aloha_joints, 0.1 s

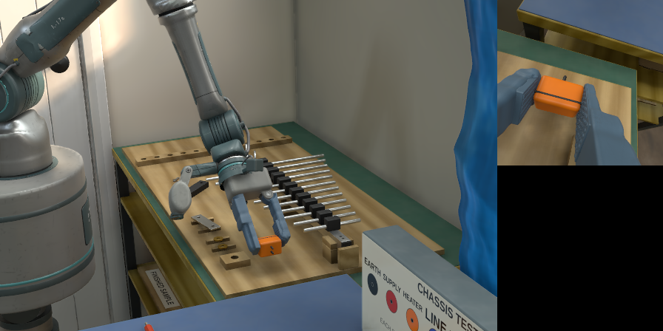R joints 27 44 118 -108 40 -22, 467 -393 64, 9 -74 -67, -99 -12 -1, 42. Torso joints 147. Base. Camera 177 -1748 707, 19 92 -33, 97 -22 -5
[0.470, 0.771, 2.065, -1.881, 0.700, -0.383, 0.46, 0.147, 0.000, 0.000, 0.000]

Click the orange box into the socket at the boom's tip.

[0.458, 0.764, 1.886, -1.312, 0.689, -0.746, 0.33, 0.147, 0.000, 0.000, 0.000]
